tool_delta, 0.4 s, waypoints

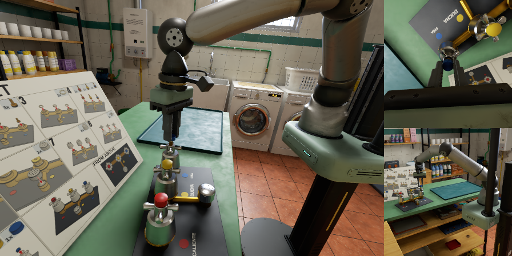R -36 202 425, 0 100 0, -53 0 -85, 20. Base. Camera 1210, 3 39 92, 100 -8 0

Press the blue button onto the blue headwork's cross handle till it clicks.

R500500512500500500480 B500500500
